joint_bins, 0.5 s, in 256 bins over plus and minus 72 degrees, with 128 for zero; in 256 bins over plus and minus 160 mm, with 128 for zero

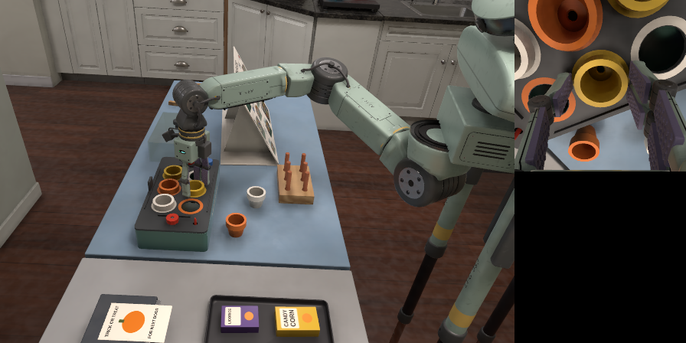R joints 48 106 -93 89 -74 87 54, 780 -21 87, 0 0 -100, -23 -97 0, 58. Torso joints 603. Base. Camera 447 785 710, 17 -82 -55, -97 -23 5

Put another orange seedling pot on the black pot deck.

134 133 136 141 133 131 144 148 129 128 128 128
